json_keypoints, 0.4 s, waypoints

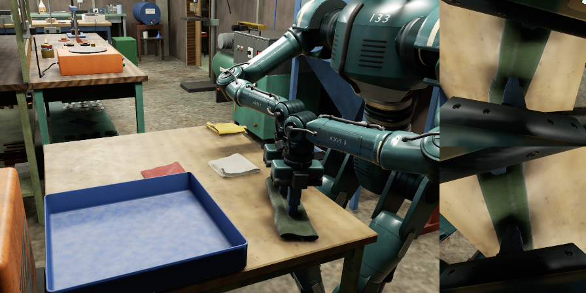R 312 5 29, 0 -1 -100, 93 -38 0, 0. L 357 103 31, 1 0 -100, -92 40 -1, 0. Base. Camera 891 757 518, -43 -83 -37, -89 45 2
{"right": {"points": [312.6, 5.7, 149.0, 303.0, 8.7, 29.1, 321.5, 1.1, 29.1]}, "left": {"points": [355.0, 103.3, 150.6, 347.5, 107.4, 30.5, 365.8, 99.5, 30.7]}, "base": [0.0, 0.0, 0.000]}

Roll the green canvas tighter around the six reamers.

{"right": {"points": [323.4, 0.4, 148.0, 311.3, 4.8, 28.0, 334.0, -4.5, 27.9]}, "left": {"points": [365.8, 99.0, 150.2, 357.0, 102.9, 30.1, 376.5, 94.5, 30.3]}, "base": [-0.3, -0.9, 0.001]}
